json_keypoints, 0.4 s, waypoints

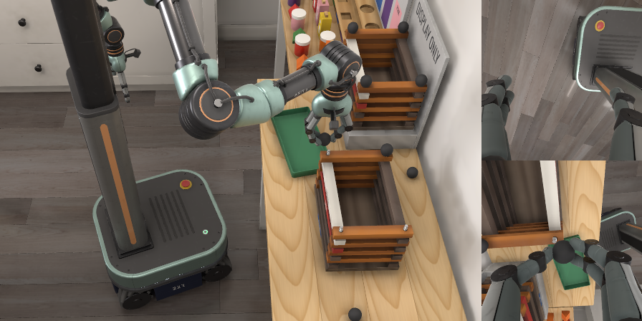R 373 -447 1026, 0 0 -100, -93 36 0, 18, tips 0 -17 144, 12 18 146, -12 17 146. L 0 300 677, 0 0 -100, 0 -100 0, 126, tips 0 75 145, 12 -74 147, -12 -74 147. Base. Camera -159 -1225 2044, 24 59 -77, 93 -36 1
{"right": {"points": [373.3, -446.6, 1146.2, 390.8, -453.8, 1026.2, 355.6, -440.2, 1026.2], "thumb": [0.0, -17.1, 143.8], "index": [11.5, 18.0, 145.8], "middle": [-11.5, 17.3, 145.7]}, "left": {"points": [-0.2, 299.6, 797.4, -0.4, 226.8, 677.3, -0.3, 372.9, 677.6], "thumb": [0.0, 75.1, 145.4], "index": [11.5, -74.1, 146.5], "middle": [-11.5, -74.1, 146.5]}, "base": [0.0, 0.0, 0.000]}

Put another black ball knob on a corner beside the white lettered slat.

{"right": {"points": [393.4, -434.9, 1134.7, 404.2, -438.0, 1014.7, 381.8, -431.9, 1014.7], "thumb": [0.0, 8.1, 130.8], "index": [11.5, -5.0, 135.8], "middle": [-11.5, -3.8, 136.4]}, "left": {"points": [0.1, 300.0, 797.3, 0.0, 227.1, 677.2, 0.0, 373.2, 677.4]}, "base": [0.1, 0.1, 0.000]}
